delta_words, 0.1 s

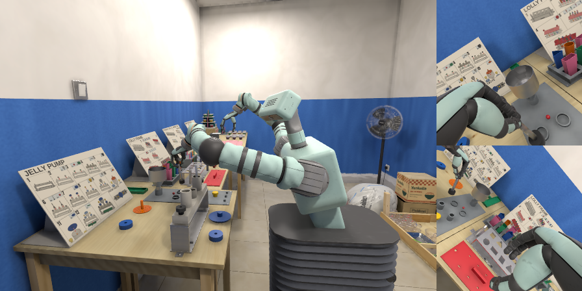R 59 158 1349, 1 100 0, -100 1 7, 39, tips 12 13 105, 18 65 106, 4 65 105. L -192 289 1073, 1 97 26, 100 1 -8, 0, tips 13 -33 104, 17 -41 105, 3 -48 106. Base. Camera 467, 0 18 98, 100 2 0

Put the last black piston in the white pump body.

R away 1t500500500i500500500m500501500 L right 15 up 24 near 64 tipnear 1 cw 5 tipright 1t500492497i499504498m500506497 B500500500
